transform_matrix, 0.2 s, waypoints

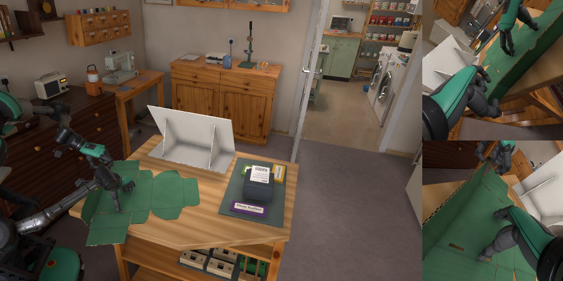R 562 -55 14, 11 3 -99, 5 100 3, 96, tips 16 -12 123, 21 106 124, 4 108 125, -13 107 122, -28 104 102. L 463 122 45, 28 7 -96, -94 24 -25, 28, tips 16 -17 107, 16 -76 108, 6 -44 74, -10 -40 66, -21 -39 59. Base. Camera 801 -950 791, 11 86 -49, 99 -11 3
right matrix: -0.993 0.051 0.105 0.562 0.054 0.998 0.026 -0.055 -0.104 0.031 -0.994 0.014; gripper: 0.096; thumb: 0.016 -0.012 0.123; index: 0.021 0.106 0.124; middle: 0.004 0.108 0.125; ring: -0.013 0.107 0.122; little: -0.028 0.104 0.102
left matrix: -0.208 -0.938 0.275 0.463 -0.969 0.236 0.071 0.122 -0.132 -0.252 -0.959 0.045; gripper: 0.028; thumb: 0.016 -0.017 0.107; index: 0.016 -0.076 0.108; middle: 0.006 -0.044 0.074; ring: -0.010 -0.040 0.066; little: -0.021 -0.039 0.059
base: 0.000 0.000 0.000

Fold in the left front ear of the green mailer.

right matrix: -0.996 0.041 0.075 0.559 0.042 0.999 0.013 -0.055 -0.075 0.016 -0.997 -0.012; gripper: 0.090; thumb: 0.020 0.000 0.127; middle: 0.007 0.107 0.127
left matrix: -0.359 -0.893 0.272 0.487 -0.924 0.381 0.030 0.125 -0.130 -0.240 -0.962 0.042; gripper: 0.029; middle: 0.006 -0.043 0.074
